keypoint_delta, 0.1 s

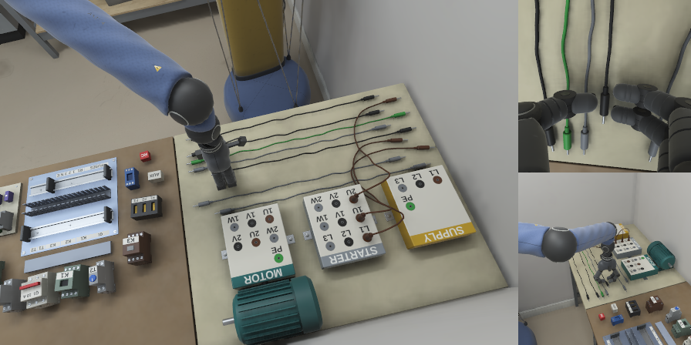R -176 830 369, 0 100 4, 24 4 -97, 16, tips 0 -20 157, 15 19 159, -15 19 159. Camera 846, -8 92 39, 100 9 0

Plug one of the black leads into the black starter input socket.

R500511500500500496498500504t500503499i500497499m500497499
